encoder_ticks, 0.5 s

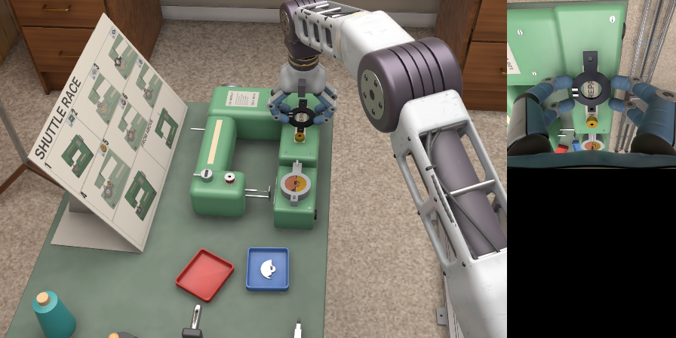R joints 65 60 56 0 64 115, 603 -673 93, 1 -1 -100, -100 -1 -1, 50, tips 19 -33 137, 18 34 132, -18 33 132, -18 -34 133. Torso joints 410. Base. Camera 550 275 999, 11 -65 -75, -99 -12 -4
2782,2727,2683,2050,2777,3354,50,19,-33,137,18,34,132,-18,33,132,-18,-34,133,410,0,0,2048

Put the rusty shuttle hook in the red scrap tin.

2767,2650,2801,2063,2768,3367,36,19,-25,131,18,25,130,-18,24,131,-18,-25,131,410,0,0,2048
